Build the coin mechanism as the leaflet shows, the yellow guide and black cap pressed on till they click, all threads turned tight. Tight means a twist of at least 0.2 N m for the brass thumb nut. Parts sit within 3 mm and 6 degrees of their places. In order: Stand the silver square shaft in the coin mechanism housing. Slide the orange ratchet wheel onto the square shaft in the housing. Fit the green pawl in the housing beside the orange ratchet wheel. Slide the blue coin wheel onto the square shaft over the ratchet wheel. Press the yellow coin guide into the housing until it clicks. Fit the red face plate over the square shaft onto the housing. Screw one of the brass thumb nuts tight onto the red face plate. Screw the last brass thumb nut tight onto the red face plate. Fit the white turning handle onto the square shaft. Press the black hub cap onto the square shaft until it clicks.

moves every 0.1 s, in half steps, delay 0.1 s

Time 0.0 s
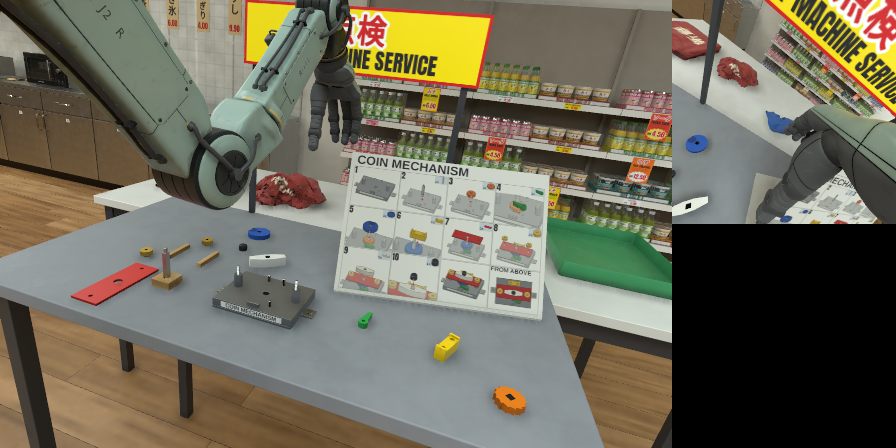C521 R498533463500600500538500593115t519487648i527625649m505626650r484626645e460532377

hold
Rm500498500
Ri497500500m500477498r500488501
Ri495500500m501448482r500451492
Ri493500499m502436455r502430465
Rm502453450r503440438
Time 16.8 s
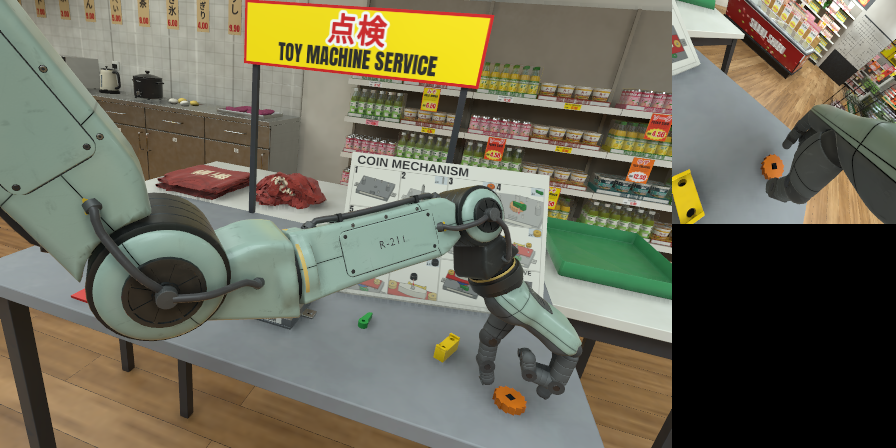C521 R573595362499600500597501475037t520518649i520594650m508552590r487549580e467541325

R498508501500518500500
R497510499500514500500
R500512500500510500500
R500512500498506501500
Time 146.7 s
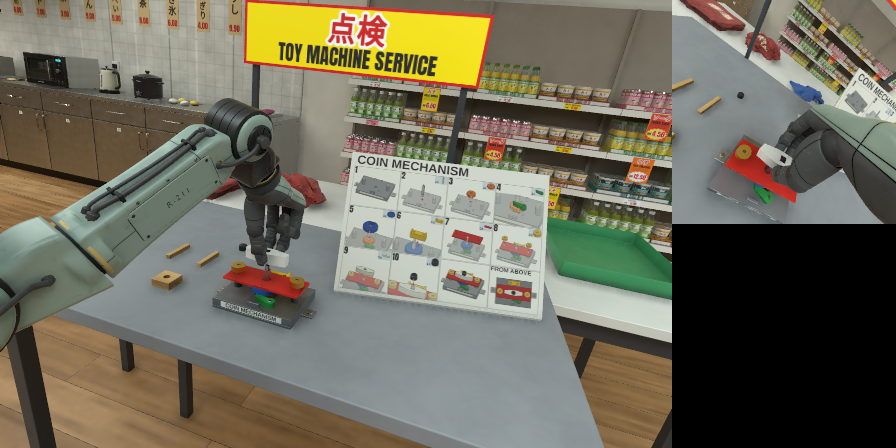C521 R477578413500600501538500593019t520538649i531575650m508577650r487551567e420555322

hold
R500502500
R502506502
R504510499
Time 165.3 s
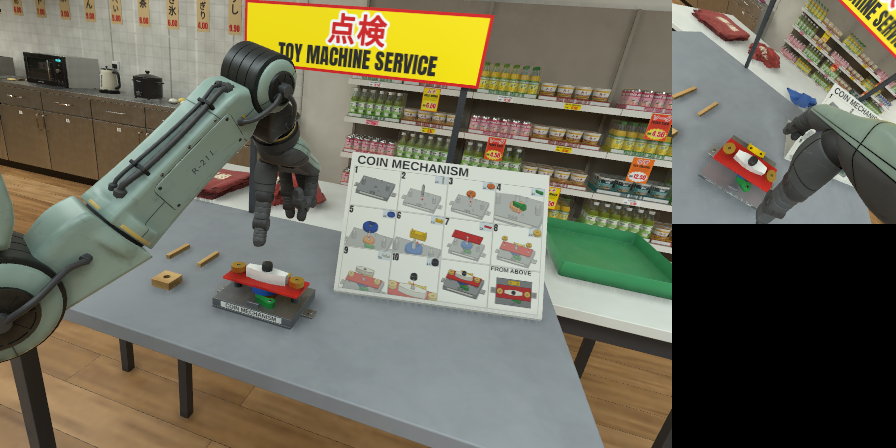C521 R482561407500600500531500595115t519487647i530625649m508626650r486548580e427555328

done
